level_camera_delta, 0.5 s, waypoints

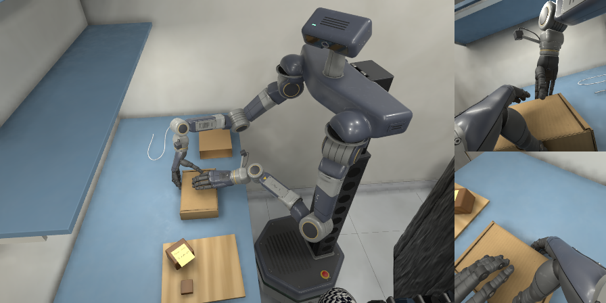R -195 956 886, 58 77 -27, -81 52 -26, 96, tips 15 -12 123, 21 107 123, 4 108 125, -12 107 121, -28 103 103. L -124 957 866, -59 76 28, 81 53 26, 96, tips 15 16 122, 21 -105 125, 4 -106 126, -12 -107 122, -28 -105 102. Base. Camera 1026, -2 67 74, 100 3 0

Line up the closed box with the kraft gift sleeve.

R529500543500500499494t500500500i500491503m500493502r500500501l500502499 L524499541500500501494t501486504i500499500m500500500r500500500l501501501 B501500500
